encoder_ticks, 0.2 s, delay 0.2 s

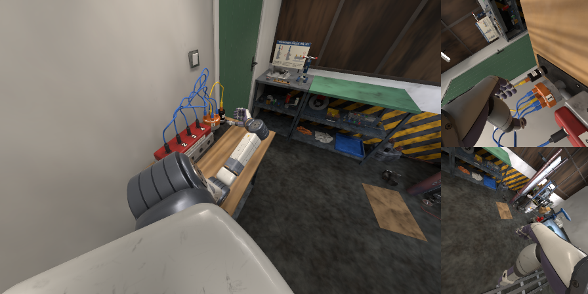R joints 76 34 -61 109 51 -98 61, 574 -116 318, 0 0 -100, 100 0 0, 96, tips 15 -12 123, 21 106 124, 4 106 125, -13 107 122, -28 104 102. L joints 19 19 23 92 -54 -70 -31, 453 674 214, -50 84 -22, -86 -50 7, 60, tips 15 -9 124, 21 -84 125, 4 -84 125, -13 -85 122, -28 -87 109. Torso joints 745. Base. Head 64 43. Camera 87 74 661, 32 65 -69, 90 -44 0
2918,2438,1354,3288,2625,932,2743,96,15,-12,123,21,106,124,4,106,125,-13,107,122,-28,104,102,2264,2265,2306,3099,1439,1248,1698,60,15,-9,124,21,-84,125,4,-84,125,-13,-85,122,-28,-87,109,745,0,0,2048,2776,2541

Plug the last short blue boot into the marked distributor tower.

2918,2438,1354,3288,2625,933,2743,96,15,-12,123,21,106,124,4,106,125,-13,107,122,-28,104,102,2285,2254,2291,3090,1408,1221,1706,60,15,-9,124,21,-85,125,4,-84,125,-12,-85,122,-28,-87,109,745,0,0,2048,2776,2541
